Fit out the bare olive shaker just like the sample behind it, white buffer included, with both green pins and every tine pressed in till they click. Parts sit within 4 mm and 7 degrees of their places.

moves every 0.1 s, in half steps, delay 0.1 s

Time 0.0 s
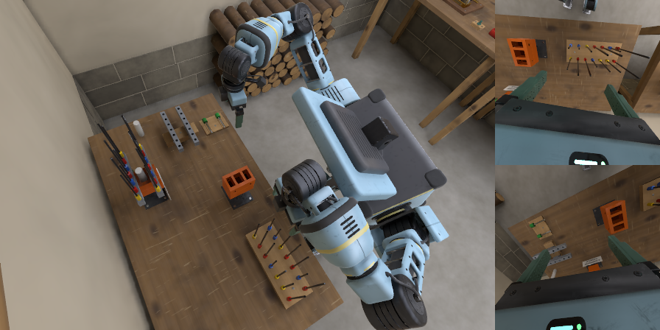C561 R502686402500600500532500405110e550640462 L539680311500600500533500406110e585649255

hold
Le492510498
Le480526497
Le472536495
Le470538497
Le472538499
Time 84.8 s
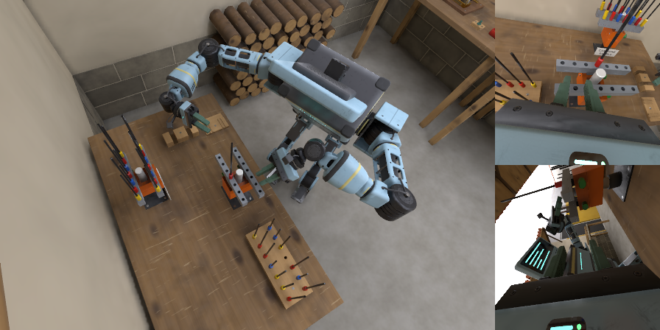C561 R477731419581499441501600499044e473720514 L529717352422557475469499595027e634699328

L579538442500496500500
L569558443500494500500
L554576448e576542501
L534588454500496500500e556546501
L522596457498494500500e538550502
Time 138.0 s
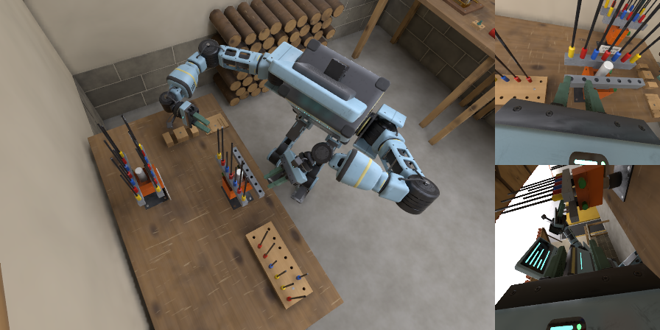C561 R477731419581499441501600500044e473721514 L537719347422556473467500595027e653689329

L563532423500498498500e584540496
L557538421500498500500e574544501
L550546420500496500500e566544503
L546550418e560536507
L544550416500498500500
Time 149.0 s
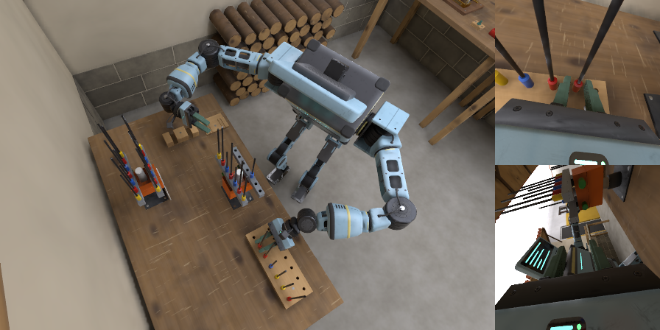C561 R477731419581499441501600500044e473721514 L529767304424557467460500592027e645717324

hold
L500500500500500500474
hold
hold
hold
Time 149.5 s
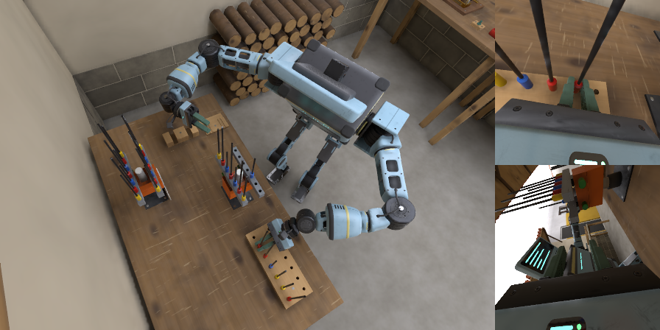C561 R477731419581499441501600500044e473721514 L529767304424556467460500592014e645717324

L500496502
L500478502e498482500
L502456500e502468500
Re500496500 L502440504e506456502
L505434514
L512428536500502500500
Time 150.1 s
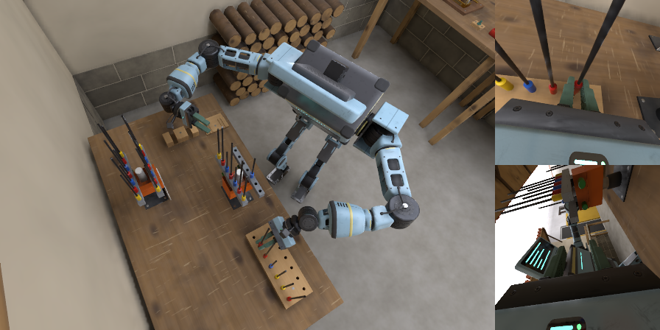C561 R477731419581499441501600499044e473720514 L529757305424556467460500592014e646709325

L521430557500504498500
Re500498500 L525426569e528458507
L525426571500504500500e524454509
L525428571500504500500
L523428569502504500500
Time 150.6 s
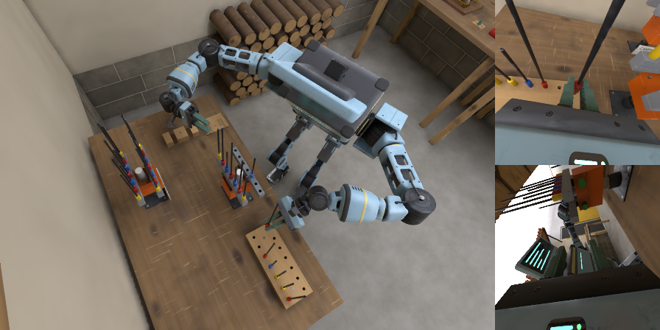C561 R477731419581499441501600500044e473720514 L535738321423556469463500593014e653699326

L519430573502504498500
L514434577500504498500e499456512
L498446584500504500500e481454513
L480458589500506500500e454468510
L464474592e430488505
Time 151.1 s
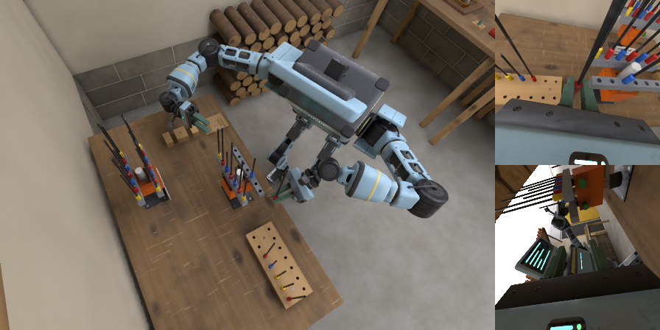C561 R477731419581499441501600499044e473720514 L538722340423557472466500594014e653690329

L454484592500504500500e418486510
L450490592500504500500e415478518
L450488586500504500500e415474526
L445496561e423484526
L439500531e435496521
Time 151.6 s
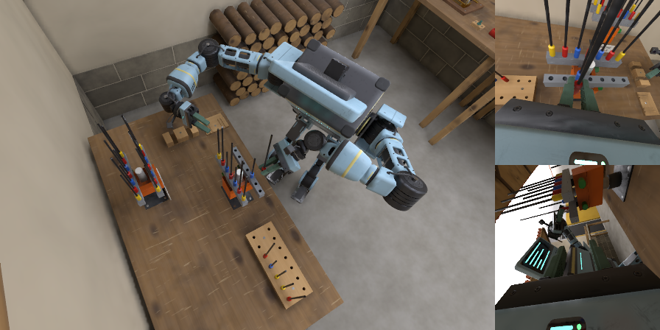C561 R477731419581499441501600500044e473720514 L527717364422557475470500595014e632684333

L444506507e451506514
L456506494500502502500e470508507
L476506491
hold
hold
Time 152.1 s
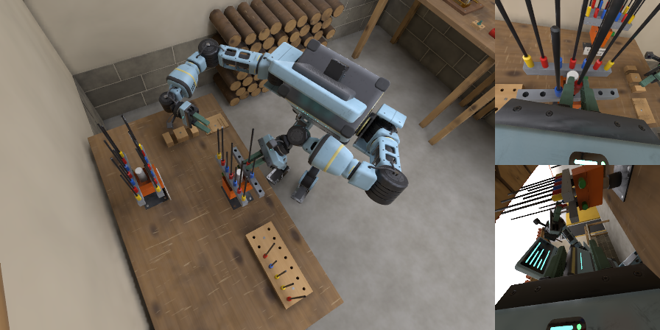C561 R477731419581499441501600500044e473720514 L514718367421557476471500596014e621685337

hold
L500504502
L500510502502500500500
L500516502
L500520500
